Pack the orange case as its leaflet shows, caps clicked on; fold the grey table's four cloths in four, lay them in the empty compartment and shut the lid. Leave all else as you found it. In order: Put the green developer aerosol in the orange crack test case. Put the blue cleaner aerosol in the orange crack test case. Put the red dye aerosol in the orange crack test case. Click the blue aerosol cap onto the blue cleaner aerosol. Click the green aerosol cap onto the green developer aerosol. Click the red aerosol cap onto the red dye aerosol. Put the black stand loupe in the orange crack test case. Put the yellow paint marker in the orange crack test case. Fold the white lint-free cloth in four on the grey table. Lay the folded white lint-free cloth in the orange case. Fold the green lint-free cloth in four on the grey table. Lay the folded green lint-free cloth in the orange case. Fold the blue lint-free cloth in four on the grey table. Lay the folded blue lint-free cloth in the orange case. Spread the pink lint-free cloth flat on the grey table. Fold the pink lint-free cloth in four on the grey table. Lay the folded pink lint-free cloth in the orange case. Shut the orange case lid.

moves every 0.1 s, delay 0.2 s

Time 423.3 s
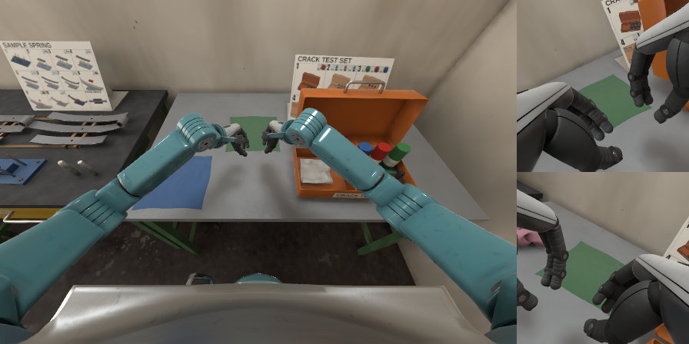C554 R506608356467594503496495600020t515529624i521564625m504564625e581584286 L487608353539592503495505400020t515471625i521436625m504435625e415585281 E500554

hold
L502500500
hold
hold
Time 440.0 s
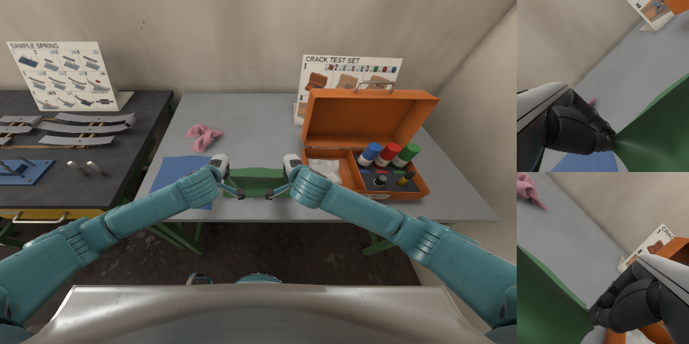C554 R522619333500598520500480598000t512542624i518550625m504549626e589592272 L471619333500598520500520402000t514455625i520448626m504452626e405590270 E500554

R501512521487500500500 L500512520487500500500
R500510517489500500500 L500510516489500500500
R500507512493500500500 L500507512493500499500
R500504506497500500500 L499503507496500499500
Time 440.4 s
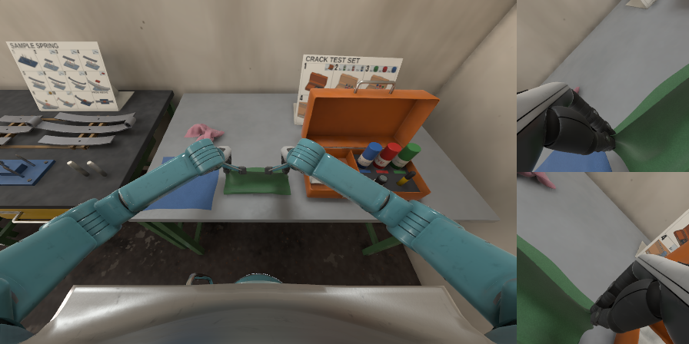C554 R522624342500600498500502600000t512542624i518550625m504549626e583588279 L471624342500600498500498400000t514455625i520448626m504452626e410587278 E500554

R500501502499500500500 L500501502499500500500
R501500500 L500500500
hold
hold
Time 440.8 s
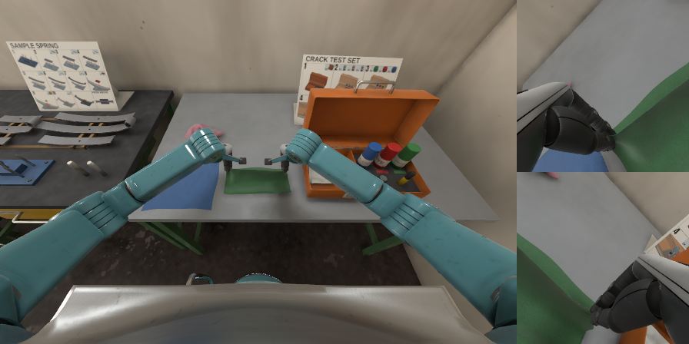C554 R522626345500600491499509600000t512542624i518550625m504549626e581587282 L471626345500600491500491400000t514455625i520448626m504451626e413585281 E500554

R500500500
hold
R500501501499500500500 L500501501499500500500
R500503503498500500500 L500503503498500500500
R500505506497500500500 L500505506497500500500
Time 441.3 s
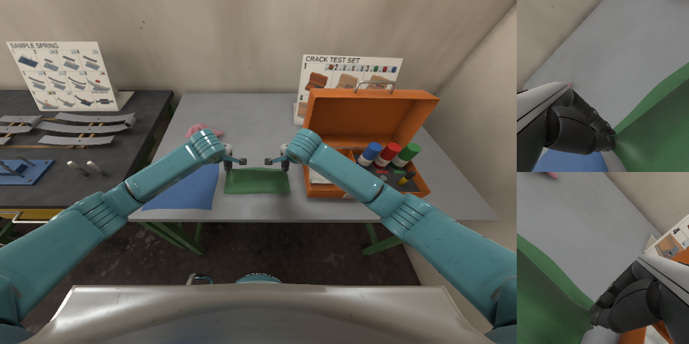C554 R522626345500600491500509600000t512542624i518550625m504549626e581587282 L471626345500600491500491400000t514455625i520448626m504451626e413586281 E500554

R500508509496500500500 L499508508495500500500
R500510510494500500500 L500510509494500500500
R500511511493500500500 L500511510494500500500
R500510512494500500500 L500511511494500500500
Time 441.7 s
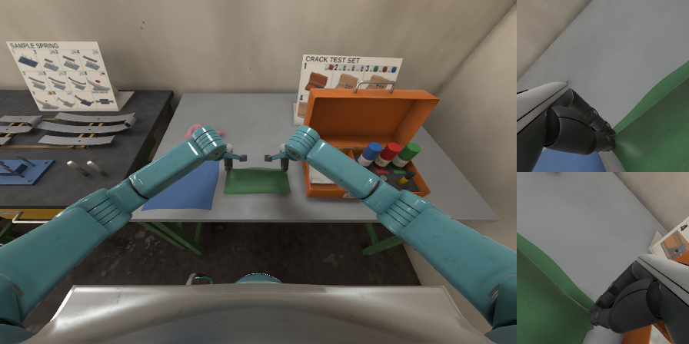C554 R522628348500599486500514599000t512542624i518550625m504549626e579586283 L471628348500599485501485401000t514455625i520448626m504451626e414585283 E500554

R500511512494500500500 L500511511494500500500
R500511511494500500500 L500510511494500500500
R500510511494500500500 L500510510494500500500
R501508509495500500500 L500508509495500499500
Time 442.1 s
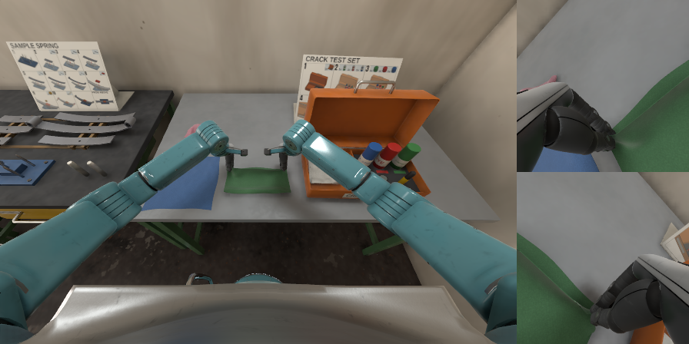C554 R522633353500597476500524597000t512542624i518550625m504549626e574584287 L471633352500597476501476403000t514455625i520448626m504451626e419584286 E500554

R500506507496500500500 L499506507496500500500
R500504504 L500504504
L500502501499500500500
hold
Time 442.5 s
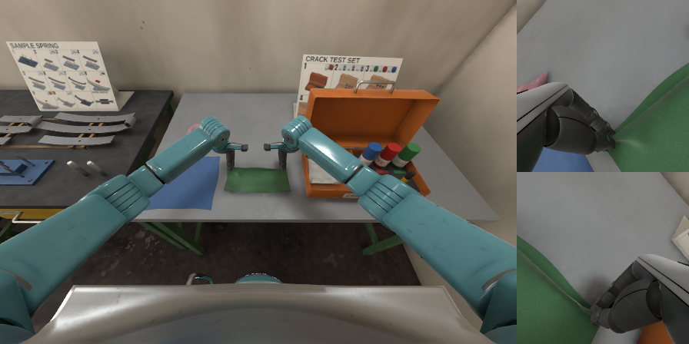C554 R522636356500595469499531595000t512542624i518550625m504549626e569582290 L471636355500595469500469405000t514455625i520448626m504451626e424582289 E500554

hold
hold
Rt505518493i502488495m500494496 Lt503482493i499515494m500507496
Rt504505497i503498498m500503498 Lt502496497i501501499m500497498
Rt503491500i503511500m500513500 Lt502512500i501492500m500489500
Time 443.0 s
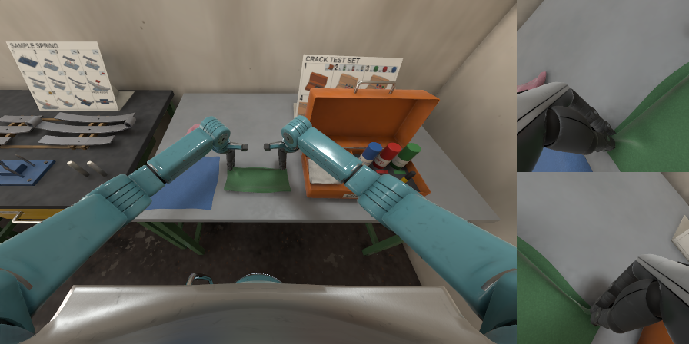C554 R522636356500595469500531595000t512542624i518550625m504549626e568582290 L471636355500595469500469405000t513455625i520448626m504451626e425581289 E500554

Rt502486500i501515501m501513500 Lt502517500i501488499m500488500
Rt503484501i500516500m501514500 Lt502519500i500487498m501485499
Rt501491501i500508500m500507500 Lt500510500i500492499m501491499
Rm500503500 Lt500503500i500498500m501496499
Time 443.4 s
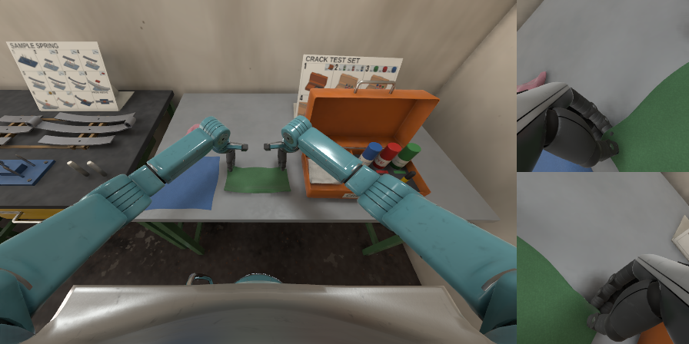C554 R522636356500595469500531595013t515533624i521561626m504561626e568582290 L471636355500595469500469405011t515466624i521439626m503441626e425581289 E500554

Rt499500500
R500500501t500501500i500499500m500499500 L500499501m500501500
R500498502501500500500 L500498503501500500500
R500496504502500500500 L500496505502500500500
R500494505503500500500 L500495506503500500500
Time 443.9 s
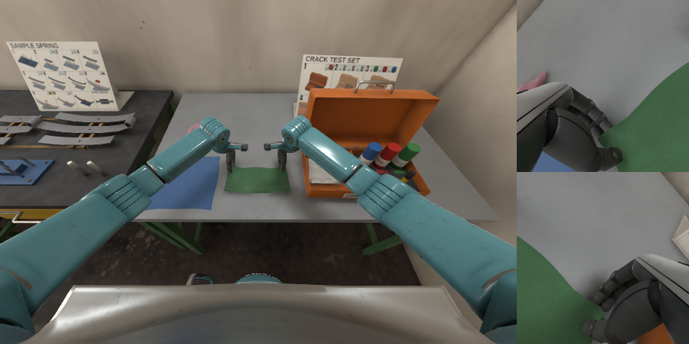C554 R522636356500595469500531595023t515528625i521566625m504566625e568582290 L471636355500595469500469405022t515472624i521435625m505434625e425581289 E500554

R499490503505500500500t500496500i500504500m500504500 L501491504505500500500t500504500i500496500m500496500
R498484498507500500500 L502485500507500500500
R497481493508500500500e515502494 L503481495508500500500
R496480489509500500500e516502494 L503479490509500500500
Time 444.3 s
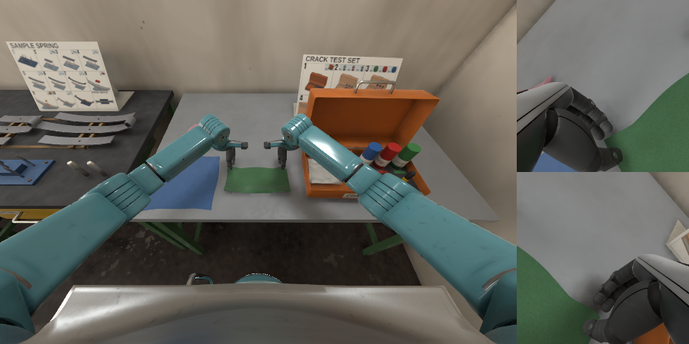C554 R522634358500596474500526596023t515527625i521566625m504566625e569581290 L471634357500596473500473404023t515472624i521434625m505434625e424581290 E500554

R496482489508500500500 L503481489508500500500
R497486491506500500500 L503485491507500500500
R498490495504500500500 L502490495504500500500
L501496497
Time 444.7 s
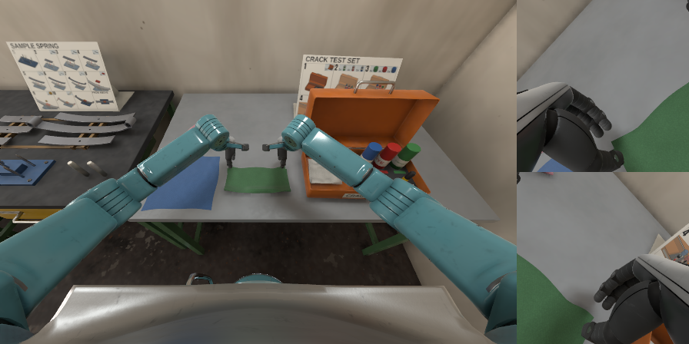C554 R521626355500599486499514599030t515524625i521569625m504569625e575583288 L472626355500599486500486401030t515476624i521431625m504431625e419582287 E500554

L500499499500500500500
hold
R500500500
L500501500
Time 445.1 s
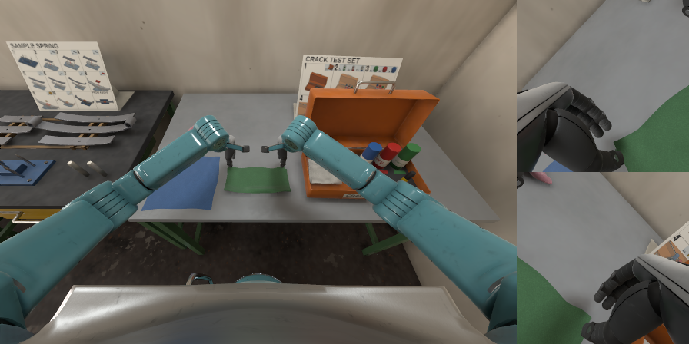C554 R520623353500599490500510599030t515524625i521569625m504569625e576583287 L473623353500599490500490401030t515476624i521431625m504431625e418583286 E500554

R500501498 L500501499500503500500
R499503496500501500500 L500502498500507500500
R499504493499502500500 L499503496500511500500e491496499
R498505492 L499504495499513500500e489496499
R498506491499502500500 L500504495499516500500
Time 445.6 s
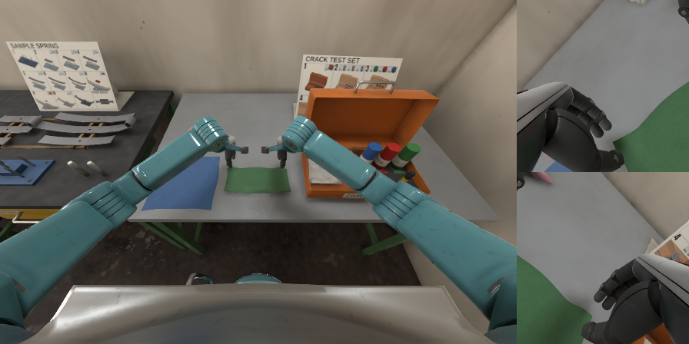C554 R520624353500599490500510599030t515524625i521569625m504569625e576584287 L473624353500599490496490401030t515476624i521431625m504431625e417583285 E500554

R498507490 L500504494500517500500
R498506489499502500500 L499504494500517500500
R498506489499502500500 L499505493500517500500
R498506490499502500500 L499505494499517500500
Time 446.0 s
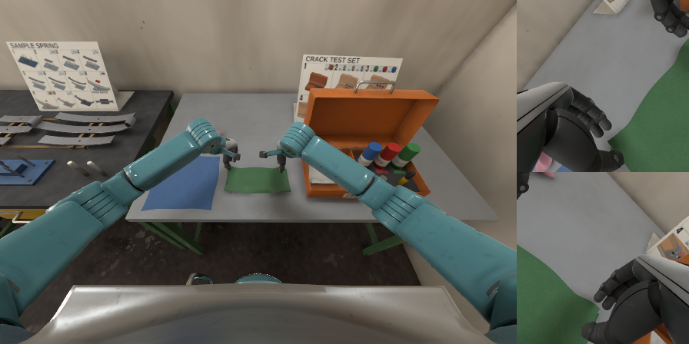C554 R519626349500599488503512599030t515524625i521569625m504569625e576586285 L473625350497599489474489404030t515476624i521431625m504431625e412581285 E500554

R498506490500502500500 L499505494499518501500
R498506489500502500500 L499504494499518500500
R498507489499502500500 L499504494500517500500
R498507490499503500500 L499504494500517500500
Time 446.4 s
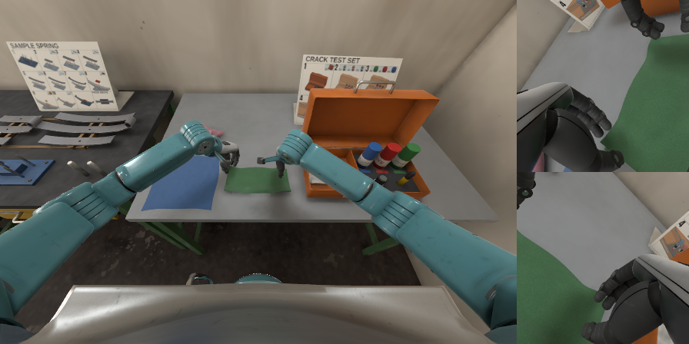C554 R519629344499599488506512599030t515524625i521569625m504569625e577588283 L472627348494599490451488414030t515476624i521431625m504431625e409580284 E500554

R498507491499502500500 L500504494499517500500
R498507493499502500500 L499505494499517500500
R499507495 L499505493500517500500
R500506497 L499505494500517500500
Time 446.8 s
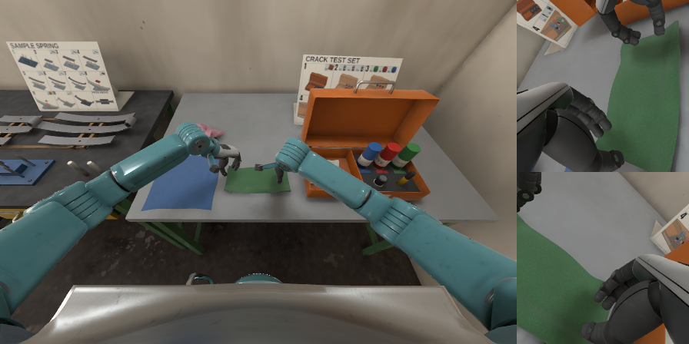C554 R518631340499599487509514599030t515524625i521569625m504569625e576590280 L472629345491599491431487429030t515476624i521431625m504431625e406579283 E500554

R500505498 L499505495499517500500
R500506499 L500505495499517500500
R500506500 L500505495499516501500
R500505500 L500507496500510501500
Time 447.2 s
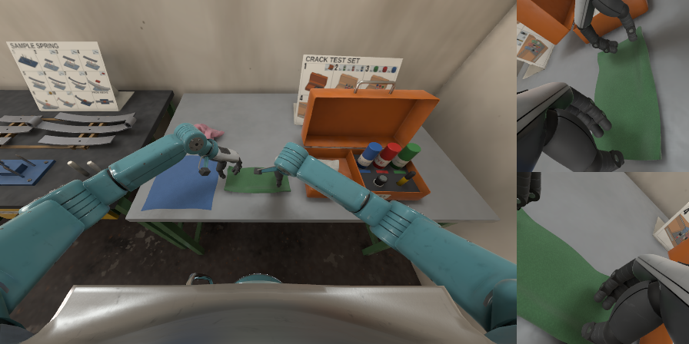C554 R518634338499599486510514598030t515524625i521569625m504569625e576591279 L471631343489599493415487449030t515476624i521431625m504431625e406578284 E500554

R500505500 L499510497500504500500
R500505500 L499511498
R499505500 L500510499
R500504500 L500509500
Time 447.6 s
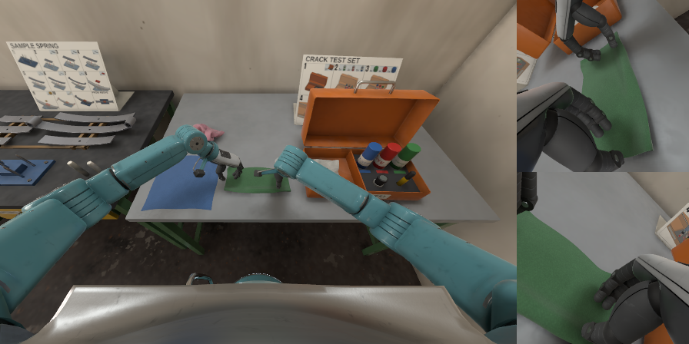C554 R518636338499599486510514598030t515524625i521569625m504569625e576592279 L471634341487599495408486463030t515476624i521431625m504431625e406578284 E500554

R500503500 L500507500
hold
hold
hold
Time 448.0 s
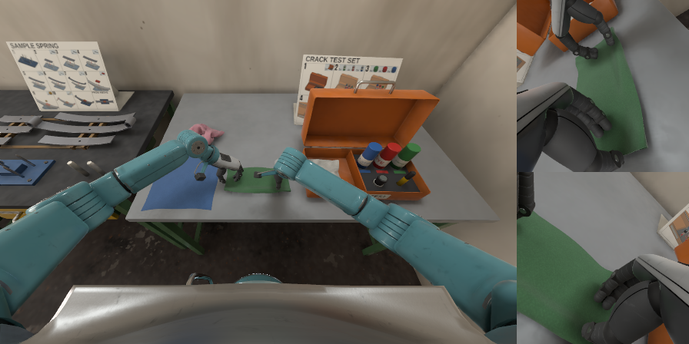C554 R517638338499599486510514598030t515524625i521569625m504569625e576592278 L471638341487599495408486463030t515476624i521431625m504431625e407580284 E500554

R501500501500498500500 L500500498500497500500
R501500503500495500500 L501500495500495500500
R501500506500492500500 L501500492500492500500i501499500
R501500508500490500500 L501501490500490500500
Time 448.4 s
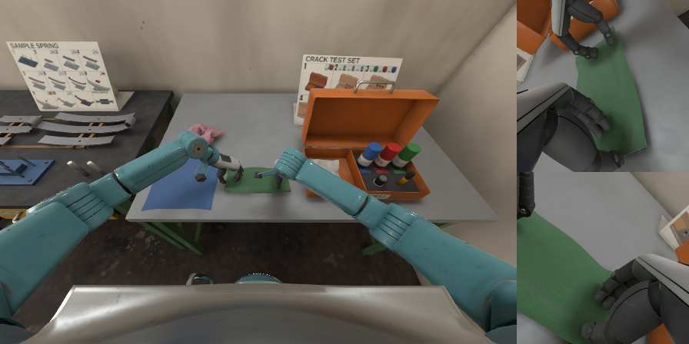C554 R518638339499599486508514599030t515524625i521569625m504569625e576592278 L471638340488599494409486460030t515476624i521431625m504431625e407580283 E500554

R501500509500488500500 L502500488500488500500e492502493
R500500510500486501500 L504500487500487500500
R500500510500486501500 L504500486500486500500
R500500510500486500500 L505501486500486500500
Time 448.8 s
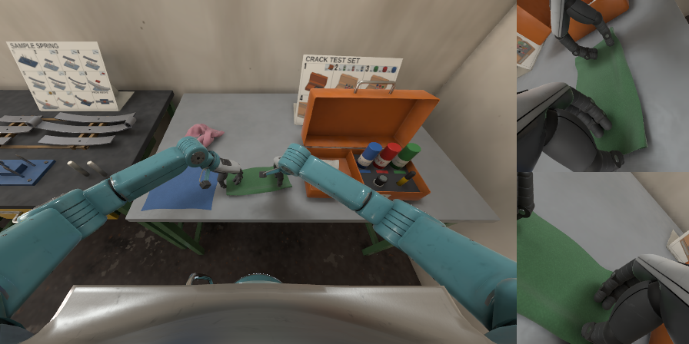C554 R518638342501599486493514599030t515524625i521569625m504569625e578590280 L472638336489599493416487447030t515476624i522431625m504431625e404581280 E500554

R499500509500486500500 L505500486500487500500
R498500509500486500500 L506500486499487500500
R497500508500486500500e502491508 L507500486499486500500
R496501508500486500500 L508500486500486500500i499500500
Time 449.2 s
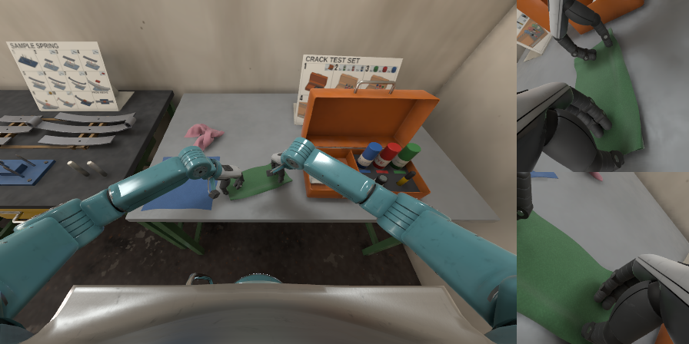C554 R518638346504599486472514595030t515524625i521569625m504569625e579587282 L474638330490599491429487431030t515476624i522430625m504431625e403584276 E500554

R497500507500486500500 L508500486500486500500
R496500506500486501500 L509500487500487500500
R495500506500486501500 L509500487500487501500
R494500506500486500500 L510501487500486501500
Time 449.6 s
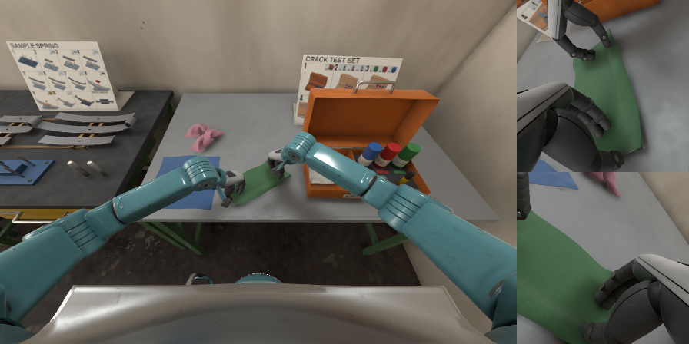C554 R516638349507599488453514587030t515524625i521569625m504569625e579584286 L477638324493599488444486418030t515476624i521430625m504431625e404588272 E500554

R494500505500486500500 L510501487500486500500
R493500504500486500500 L510500487500487500500
R493500504500486500500 L511500487500487500500
R493500503500486500500 L512500488500486500500
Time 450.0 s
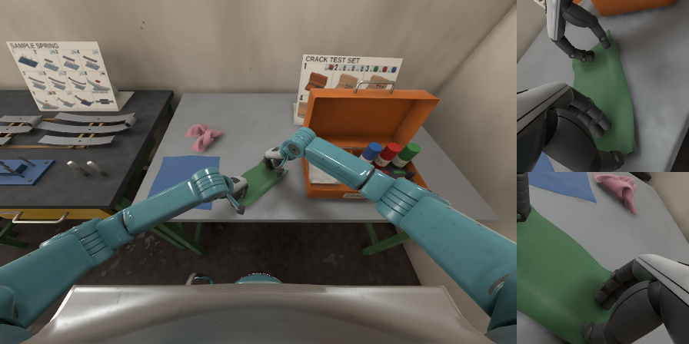C554 R514638351509599489436514576030t515524625i521569625m504569625e577582288 L482638318495599487462486409030t515476624i521431625m504431625e409593270 E500554

R492500502500486501500 L512501488500486500500
R492500501500486500500 L512500488500487500500
R491500500500486500500 L513500489500487501500
R490500500500486500500 L513500490500486501500
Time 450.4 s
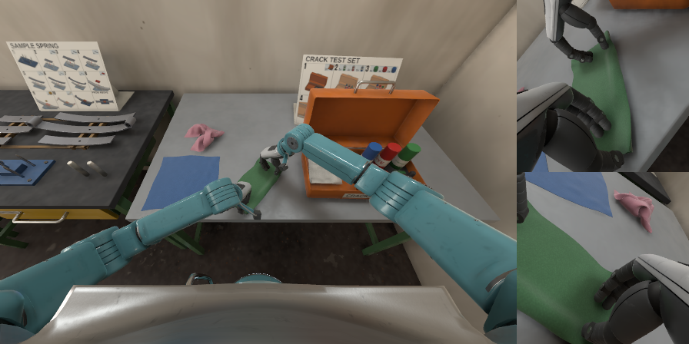C554 R511638353511599491422514561030t515524625i521569625m504569625e574579291 L487638313498599487481487403030t515476624i521431625m504431625e415598267 E500554

R491500500500486500500 L513501490500486500500
R490500498500486500500 L513500490500487500500e520505497
R490500497500486500500 L513500490500487500500
R490500496500486500500 L513500491500486500500
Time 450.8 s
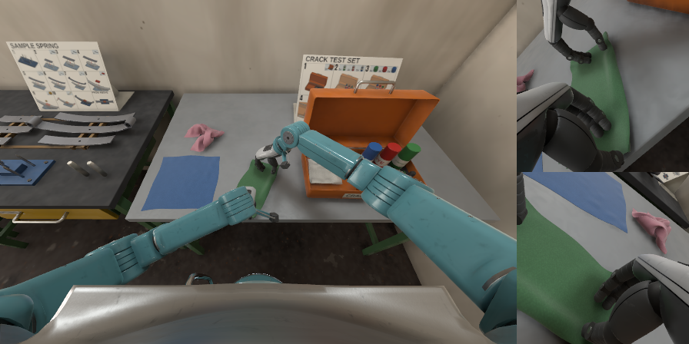C554 R507638353513599494411514543030t515524625i521569625m504569625e569578293 L492638309501599486501486401030t515476624i521431625m504431625e424602264 E500554

R491500495500487500500 L513501491499487500500
R491500494500488500500 L512500492500488500500
R494500494500493500500 L507500492500493500500
R497501492 L502500492
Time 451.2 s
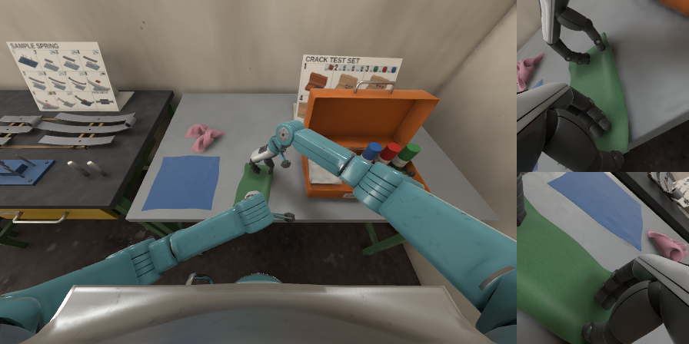C554 R503638351514599497404514525030t515524625i521569625m504569625e565576295 L498638305503599486520486403030t515476624i521431625m504431625e433604262 E500554

R500501492 L500500492
R500500492 L500501492
R500500494 L500500494
R500500496 L500500496
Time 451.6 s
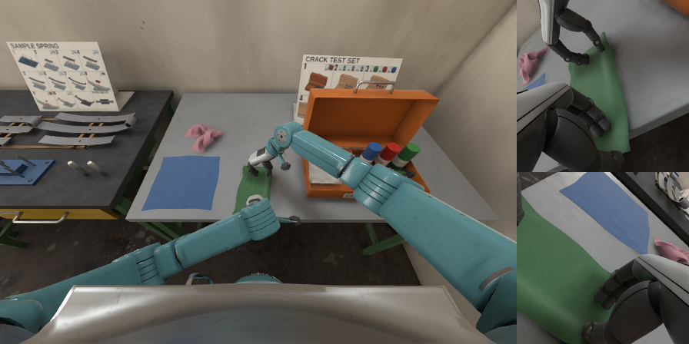C554 R502638348514599497403514521030t515524625i521569625m504569625e565577294 L499638302504599486524486404030t515476624i521430625m504431625e436605260 E500554

R500501498
L500500499
hold
hold
hold
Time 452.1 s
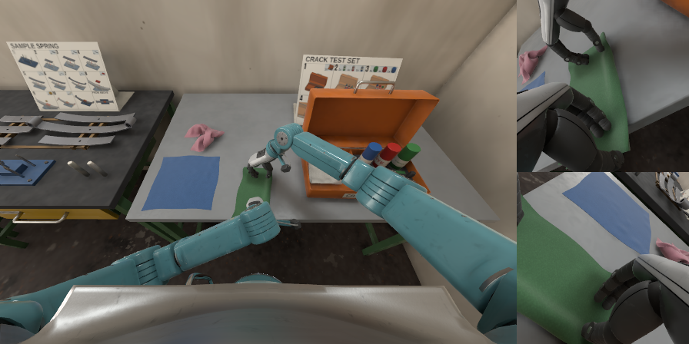C554 R502638346514599497403514521030t515524625i521569625m504569625e566578293 L499638300504599486524486404030t515476624i521430625m504431625e436605259 E500554

R499500500500499500500
R497500500500498500500
R494500500500497500500
R493500500500497500500i500501501
R492500500500496500500
R492501501500496500500
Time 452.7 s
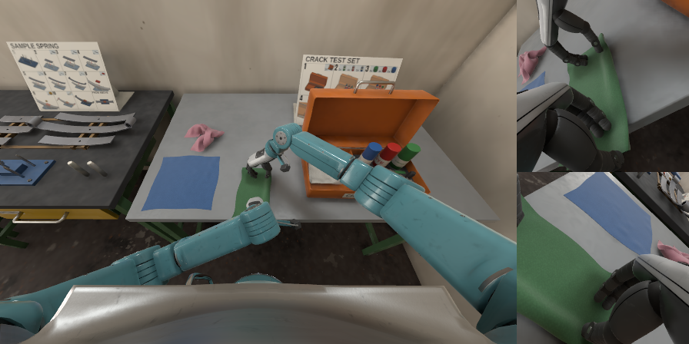C554 R500638346514599497403514518030t515524625i521569625m504569625e565578294 L499638300504599486524486404030t515476624i521430625m504431625e436605259 E500554

R492501501500496500500
R493501500500497500500
R494501500500498500500
R496501500500498500500i501502500
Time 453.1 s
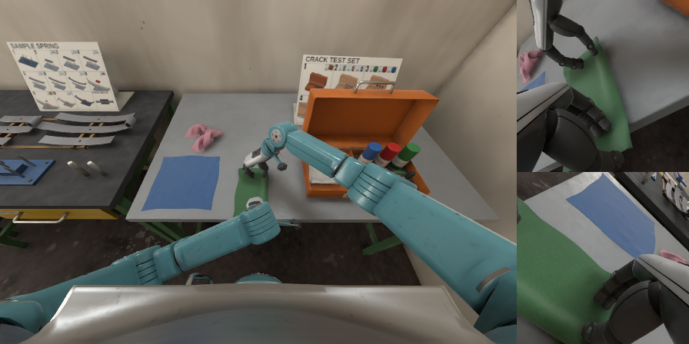C554 R497638347514599498402514513029t515524625i521568626m504569625e561577295 L499638300504599486524486404030t515476624i521430625m504431625e436605259 E500554

R497501500
Ri501503500
Ri500503500
hold
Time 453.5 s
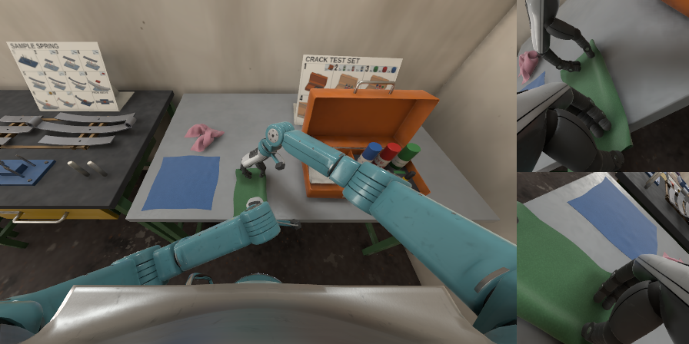C554 R495638347513599499401513510030t515524625i521568625m504569625e559576295 L499638300504599486524486404030t515476624i521430625m504431625e436605259 E500554

hold
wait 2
R500493500t500495500i500507500m500506500 L499496500t500506500i501494500m500493500
R501486499500501500500t500489500i499515500m500513500 L497492500t500512500i501488500m500488500
R502484495500505501500t500488500m500513500e516498501 L495493499503501499500t500512500i500489500m500488500
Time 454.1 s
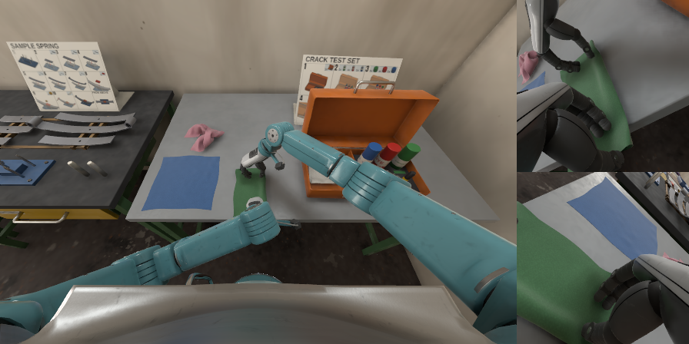C554 R495638346513599499401513510031t515524625i521570625m504570625e559576295 L499638300504599486524486404030t515476624i521430625m504431625e436605259 E500554

R504488489500509502500i500506500m500507500e524503497 L493496497505503498500i500493500
R505493483500514503500 L491499496507505497500
R506497480500517504500 L490500496508506496500
R506499479499518504500i500499500 L489501496508506495500
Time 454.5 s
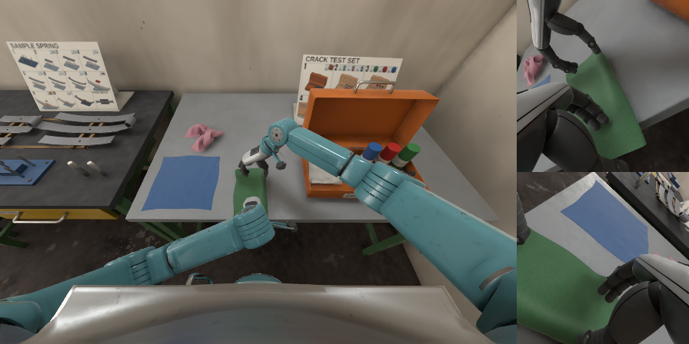C554 R496632343511599498403512519055t515512625i521583625m504582625e565576295 L497635299506599491521490403055t515488624i521418625m504418625e433605258 E500554

R507499478499518504500 L488501495508506495500e469496492
R507499478500518505500 L488501496509506495500
R507499478500518505500 L488501495509506495500
R507499477500518504500 L488501495508506495500
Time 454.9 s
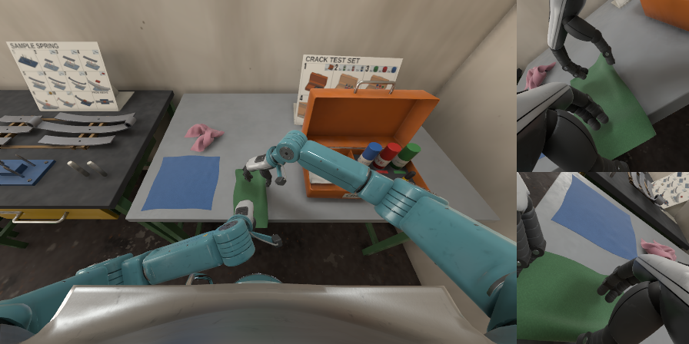C554 R499632334505600495410506544056t515511625i521582625m504582625e577582288 L492636298512599503512501401056t515489624i521418625m504417625e421605255 E500554

R506499477499518504500 L488502496508506495500
R506500478499518504500 L488502496509506495500
R507500478500518504500 L488501495509506496500
R507499478500518504500 L487501495508506496500
